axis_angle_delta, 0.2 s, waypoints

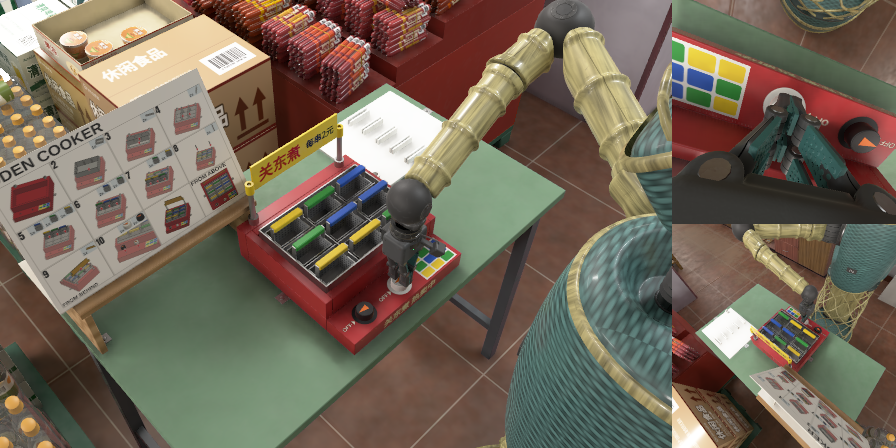R 514 -119 70, 0 -1 -100, 8 100 -1, 0. Base. Camera 79 664 1233, 41 -52 -75, -79 -61 0

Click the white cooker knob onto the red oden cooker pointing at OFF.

position: 0.0 0.0 -0.2; rotation: 0.58 0.80 0.18 0.7
base: 0.0 0.0 0.0
